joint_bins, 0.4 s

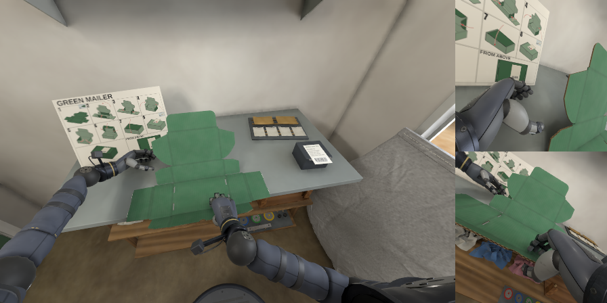R joints 4 22 -57 125 -30 -70 66, 405 -7 848, 36 21 -91, 93 1 37, 35, tips 16 25 124, 21 71 125, 4 78 125, -12 77 121, -28 72 109. L joints 38 39 -36 58 121 -46 -8, 658 236 891, 2 -91 -42, -100 -2 0, 67, tips 15 -6 125, 21 -88 126, 4 -88 125, -12 -89 122, -28 -91 109. Torso joints 714. Base. Camera 128 -13 1428, 70 -11 -70, -16 -99 0

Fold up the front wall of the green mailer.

162 105 164 117 234 58 96 54 128 131 127 128 125 127 128 126 128 128 129 128 129 127 128 128 128 128 129 128 128 129 179 128 128 128 128 128 128 128 128 128 128 128 128 128 128 128 127 128 128 128
